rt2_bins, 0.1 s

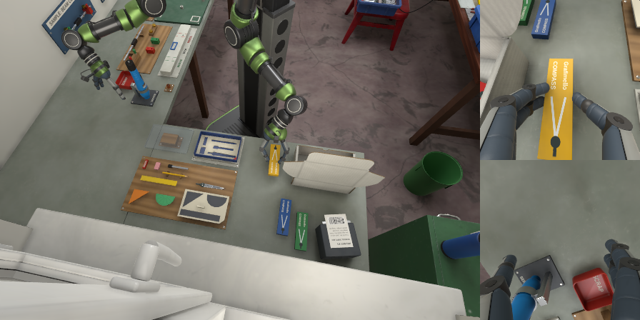R 576 -259 107, 10 7 -99, 35 -93 -3, 126, tips 0 -75 146, 12 74 147, -12 74 147. L 216 470 54, 39 46 -80, 68 -73 -9, 34, tips 0 25 145, 12 -24 146, -12 -28 147. Base. Camera 611 769 974, -27 -37 -89, -78 63 -3

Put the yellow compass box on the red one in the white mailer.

0 128 128 128 128 128 128 0 128 128 128 128 128 128 128 128 128 122 126 139 124 128 137 216 128 126 127 128 129 128 128 128 128 128 128 128
